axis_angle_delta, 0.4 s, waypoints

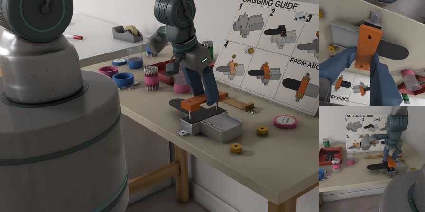R 440 -62 79, 30 -5 -95, 15 99 0, 39. Camera -359 -749 514, 63 67 -40, 71 -70 -6

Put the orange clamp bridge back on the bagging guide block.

position: 0.0 0.0 -0.9; rotation: 0.64 -0.77 0.02 1.0; gripper: 2.8
